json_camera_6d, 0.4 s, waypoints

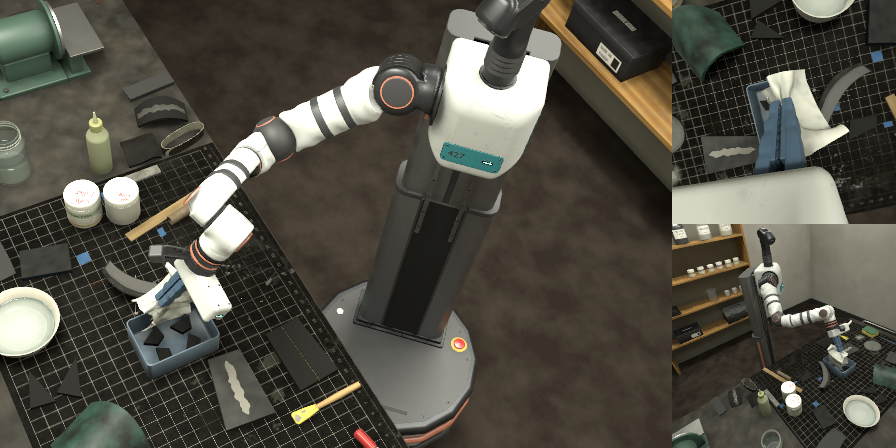R -314 134 1630, -64 59 49, -49 -80 34, 2. Camera 1588, 12 -58 -80
{"arm": {"position": [-0.314, 0.134, 1.630], "rotation": [-0.596, 0.029, -0.803, -0.491, -0.804, 0.335], "gripper": 0.002}}

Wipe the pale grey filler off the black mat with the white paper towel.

{"arm": {"position": [-0.320, 0.174, 1.667], "rotation": [-0.630, 0.007, -0.777, -0.495, -0.774, 0.395], "gripper": 0.000}}
